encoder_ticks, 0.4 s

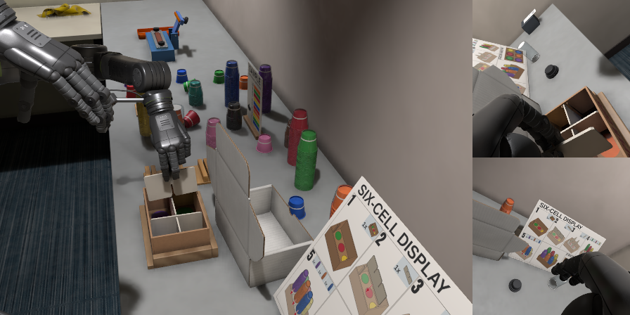R joints 120 41 -68 98 -96 106 -125, 463 -185 439, 0 0 -100, 100 0 0, 96, tips 15 -12 123, 21 106 124, 4 106 125, -13 107 122, -28 104 102. L joints 80 41 -71 92 90 -60 -22, 543 106 145, 10 -4 -99, -38 92 -7, 0, tips 15 -40 124, 24 -52 126, 6 -55 125, -10 -43 56, -22 -41 51. Torso joints 260. Base. Camera 729 -765 745, -3 84 -54, 100 4 0
3416,2519,1276,3168,954,3252,621,96,15,-12,123,21,106,124,4,106,125,-13,107,122,-28,104,102,2960,2517,1244,3098,3074,1364,1796,0,15,-40,124,24,-52,126,6,-55,125,-10,-43,56,-22,-41,51,260,0,0,2048

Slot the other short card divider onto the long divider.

3416,2519,1276,3168,954,3252,621,96,15,-12,123,21,106,124,4,106,125,-13,107,122,-28,104,102,2947,2519,1242,3104,3071,1373,1798,1,17,-52,120,22,-45,123,6,-50,123,-10,-44,56,-21,-41,52,260,0,0,2048
